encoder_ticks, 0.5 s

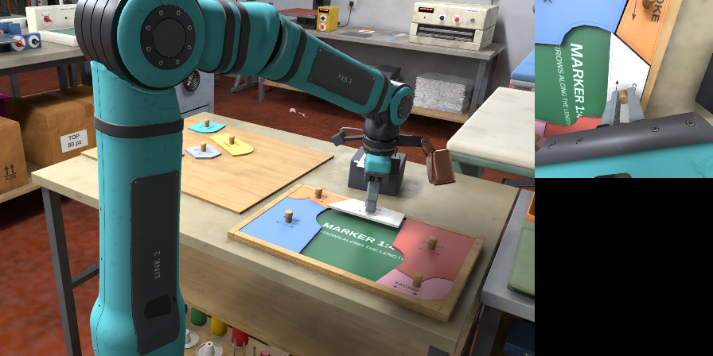R joints 27 -2 115 0 68 53, 548 -245 844, -1 0 -100, 98 18 0, 14. Camera -429 -352 1322, 86 30 -41, 35 -94 5
2352,2020,3354,2048,2820,2649,14

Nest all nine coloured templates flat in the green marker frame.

2350,2025,3360,2045,2806,2656,0
